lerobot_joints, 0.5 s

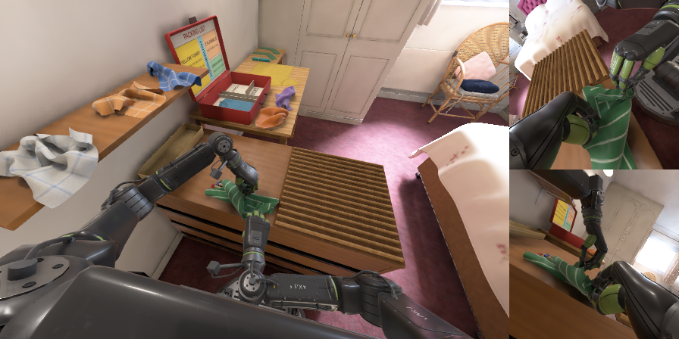R joints 26 11 -98 106 -52 -91 99, 338 85 729, 61 21 -76, 78 -4 62, 0, tips 15 47 121, 21 58 126, 4 54 124, -13 51 122, -27 53 109. L joints 42 33 -46 93 74 -85 -44, 438 131 750, -8 16 -98, -3 99 16, 0, tips 15 -46 121, 20 -59 125, 4 -58 124, -12 -55 122, -27 -57 109. Torso joints 345. Base. Head 12 50. Camera 97 17 1310, 63 13 -77, 21 -98 0
{"right_j1.pos": 26.0, "right_j2.pos": 10.7, "right_j3.pos": -97.7, "right_j4.pos": 106.3, "right_j5.pos": -52.2, "right_j6.pos": -90.8, "right_j7.pos": 99.5, "right_grip.pos": 0, "right_thumb_x.pos": 15.1, "right_thumb_y.pos": 46.8, "right_thumb_z.pos": 121.0, "right_index_x.pos": 21.4, "right_index_y.pos": 57.9, "right_index_z.pos": 125.8, "right_middle_x.pos": 3.8, "right_middle_y.pos": 53.6, "right_middle_z.pos": 123.7, "right_ring_x.pos": -12.5, "right_ring_y.pos": 50.9, "right_ring_z.pos": 122.0, "right_little_x.pos": -27.0, "right_little_y.pos": 53.0, "right_little_z.pos": 109.4, "left_j1.pos": 42.5, "left_j2.pos": 32.9, "left_j3.pos": -46.5, "left_j4.pos": 93.0, "left_j5.pos": 74.2, "left_j6.pos": -85.3, "left_j7.pos": -44.2, "left_grip.pos": 0, "left_thumb_x.pos": 15.4, "left_thumb_y.pos": -46.0, "left_thumb_z.pos": 121.4, "left_index_x.pos": 20.5, "left_index_y.pos": -59.0, "left_index_z.pos": 125.2, "left_middle_x.pos": 3.8, "left_middle_y.pos": -57.7, "left_middle_z.pos": 123.6, "left_ring_x.pos": -12.2, "left_ring_y.pos": -55.1, "left_ring_z.pos": 121.7, "left_little_x.pos": -27.3, "left_little_y.pos": -56.9, "left_little_z.pos": 109.2, "t1.pos": 345.4, "forward.pos": 0.0, "left.pos": 0.0, "turn_left.pos": 0.0, "pan.pos": 11.9, "tilt.pos": 50.0}

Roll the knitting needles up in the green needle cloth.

{"right_j1.pos": 26.1, "right_j2.pos": 10.7, "right_j3.pos": -97.7, "right_j4.pos": 106.4, "right_j5.pos": -52.1, "right_j6.pos": -90.9, "right_j7.pos": 99.4, "right_grip.pos": 0, "right_thumb_x.pos": 18.1, "right_thumb_y.pos": 63.8, "right_thumb_z.pos": 112.5, "right_index_x.pos": 20.0, "right_index_y.pos": 41.1, "right_index_z.pos": 118.8, "right_middle_x.pos": 4.4, "right_middle_y.pos": 50.8, "right_middle_z.pos": 122.0, "right_ring_x.pos": -12.5, "right_ring_y.pos": 50.8, "right_ring_z.pos": 122.0, "right_little_x.pos": -27.1, "right_little_y.pos": 52.9, "right_little_z.pos": 109.4, "left_j1.pos": 37.6, "left_j2.pos": 27.7, "left_j3.pos": -37.2, "left_j4.pos": 92.8, "left_j5.pos": 67.7, "left_j6.pos": -92.6, "left_j7.pos": -46.2, "left_grip.pos": 0, "left_thumb_x.pos": 16.8, "left_thumb_y.pos": -57.0, "left_thumb_z.pos": 116.4, "left_index_x.pos": 20.0, "left_index_y.pos": -48.0, "left_index_z.pos": 121.2, "left_middle_x.pos": 3.9, "left_middle_y.pos": -56.1, "left_middle_z.pos": 122.9, "left_ring_x.pos": -12.2, "left_ring_y.pos": -55.0, "left_ring_z.pos": 121.7, "left_little_x.pos": -27.2, "left_little_y.pos": -56.8, "left_little_z.pos": 109.3, "t1.pos": 344.7, "forward.pos": 0.0, "left.pos": 0.0, "turn_left.pos": 0.0, "pan.pos": 11.8, "tilt.pos": 50.0}
